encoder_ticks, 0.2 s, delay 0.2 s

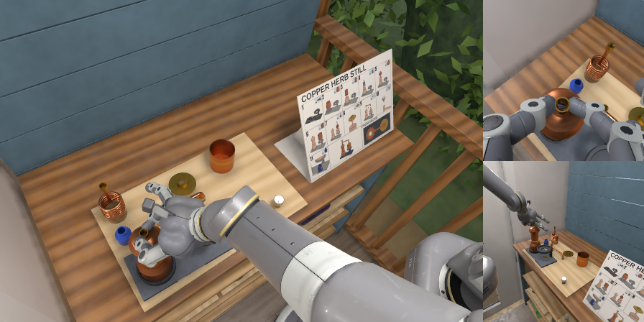R joints -60 49 -59 126 125 40 -31, 675 92 245, 70 7 -71, 15 -99 5, 12, tips 0 -21 175, 30 95 176, 0 15 178, -30 94 176. Torso joints 924. Base. Camera 424 313 940, 16 -56 -81, -92 -38 7
1365,2601,1376,3478,3474,2502,1696,12,0,-21,175,30,95,176,0,15,178,-30,94,176,924,0,0,2048

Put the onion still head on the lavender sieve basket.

1366,2603,1378,3478,3474,2502,1696,28,0,-29,175,30,104,172,0,25,177,-30,103,172,924,0,0,2048
